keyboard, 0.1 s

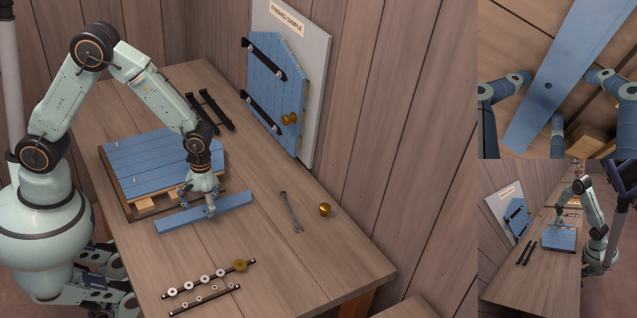R -88 1053 1010, 3 100 -7, -44 7 90, 75, tips 0 -46 146, 40 23 147, -39 23 146. Base. Camera 1070, 1 65 76, 100 -2 0

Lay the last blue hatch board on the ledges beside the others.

> x13 thumb 0 12 0 index -10 -6 0 middle 10 -6 0
